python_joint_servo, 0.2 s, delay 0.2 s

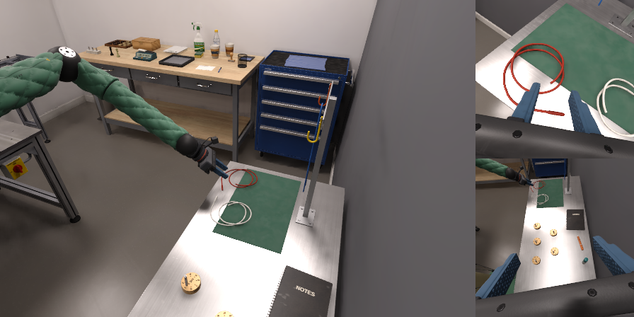R joints 82 26 -49 91 -74 86 -34, 802 33 612, -5 74 -67, 98 15 9, 110. L joints 75 104 -109 98 39 -18 -118, 527 922 77, 65 30 -70, 42 -91 0, 44. Torso joints 802. Camera 885 104 816, -28 75 -60, 94 35 1
right.servo_j([1.438, 0.449, -0.851, 1.585, -1.285, 1.495, -0.593])
right.gripper.move(0.110)
left.servo_j([1.311, 1.807, -1.911, 1.709, 0.680, -0.310, -2.058])
left.gripper.move(0.044)
torso.move(0.802)

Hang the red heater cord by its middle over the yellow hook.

right.servo_j([1.438, 0.449, -0.851, 1.584, -1.285, 1.495, -0.594])
left.servo_j([1.317, 1.779, -1.934, 1.680, 0.652, -0.296, -2.028])
left.gripper.move(0.026)
